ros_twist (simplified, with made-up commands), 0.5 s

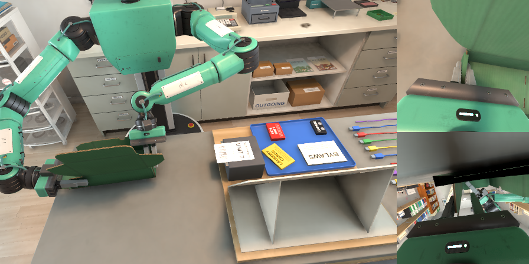R 679 -214 55, 4 98 -21, -100 4 -2, 37. L 666 -2 40, 57 -3 -82, -5 -100 0, 9. Base. Camera 1164 92 659, -70 9 -71, 18 98 -5

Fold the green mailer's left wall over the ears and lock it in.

right_twist: {linear: {x: -0.088, y: -0.176, z: 0.004}, angular: {x: 0.00, y: 0.04, z: -0.01}}
right_gripper: {position: 0.040}
left_twist: {linear: {x: 0.000, y: 0.000, z: 0.000}, angular: {x: 0.00, y: 0.00, z: 0.00}}
left_gripper: {position: 0.006}
cmd_vel: {linear: {x: 0.000, y: 0.000}, angular: {z: 0.000}}
